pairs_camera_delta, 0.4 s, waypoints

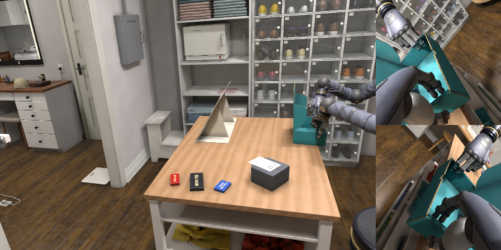R 774 -36 1675, -10 91 40, -37 34 -86, 30, tips 15 25 125, 24 69 125, 6 70 125, -10 41 66, -21 39 59. L 686 49 1468, -8 90 43, -37 37 -85, 30, tips 15 -24 124, 24 -69 125, 6 -70 125, -10 -40 66, -21 -39 59. Base. Camera 1523, -7 -93 -36

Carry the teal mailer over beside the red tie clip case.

R: position x=+2 y=+11 z=+4 grip=+1 thumb thumb_x=+0 thumb_y=+0 thumb_z=+0 index index_x=+0 index_y=+0 index_z=+0 middle middle_x=+0 middle_y=+0 middle_z=+0 ring ring_x=+0 ring_y=+0 ring_z=-1 little little_x=+0 little_y=+0 little_z=-1 | L: position x=+1 y=+11 z=+4 grip=+1 thumb thumb_x=+0 thumb_y=+0 thumb_z=+0 index index_x=+0 index_y=+0 index_z=+0 middle middle_x=+0 middle_y=+0 middle_z=+0 ring ring_x=+0 ring_y=+0 ring_z=+0 little little_x=+0 little_y=+0 little_z=+0 | base forward=+0 left=+0 turn_left=+0.0
